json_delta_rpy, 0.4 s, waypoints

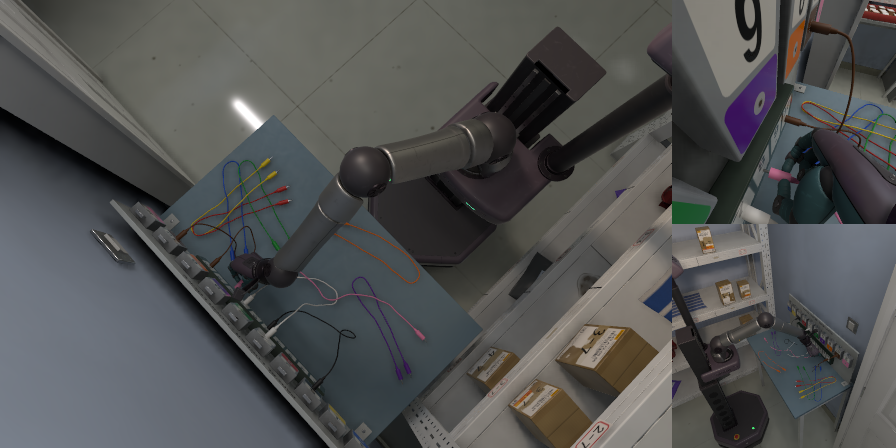R 724 -177 79, 45 20 -87, 2 -98 -21, 1, tips 16 35 106, 19 57 107, 7 45 63, -10 43 56, -22 42 51. Base. Camera 570 37 1497, -10 -11 -99, -74 68 0

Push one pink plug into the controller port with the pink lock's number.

{"arm": {"position": {"x": 8.4, "y": 2.9, "z": 1.5}, "rotation": {"roll": 0.0, "pitch": -0.1, "yaw": 0.1}, "grip": 0.00, "thumb": {"thumb_x": 6.1, "thumb_y": 28.3, "thumb_z": -20.0}, "index": {"index_x": 6.6, "index_y": -25.4, "index_z": -21.9}, "middle": {"middle_x": 0.0, "middle_y": -0.8, "middle_z": 0.1}, "ring": {"ring_x": -0.3, "ring_y": 0.0, "ring_z": 0.3}, "little": {"little_x": 0.7, "little_y": -0.8, "little_z": 0.7}}, "base": {"forward": 0.1, "left": 0.1, "turn_left": 0.0}}
